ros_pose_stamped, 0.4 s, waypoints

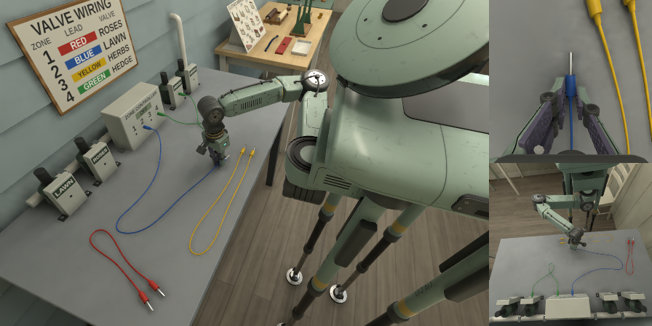R 543 -141 20, -4 -10 -99, -94 34 0, 13. Base. Camera 257 482 726, 20 -66 -72, -95 -32 3
pose: {position: {x: 0.5428, y: -0.1411, z: 0.0203}, orientation: {x: 0.574, y: -0.817, z: 0.029, w: 0.044}}
gripper: {position: 0.0133}
base: {forward: 0.0000, left: 0.0000, turn_left: 0.000}

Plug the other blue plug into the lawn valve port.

pose: {position: {x: 0.5618, y: -0.1004, z: 0.0688}, orientation: {x: 0.615, y: -0.788, z: 0.035, w: 0.008}}
gripper: {position: 0.0069}
base: {forward: 0.0002, left: 0.0000, turn_left: 0.000}
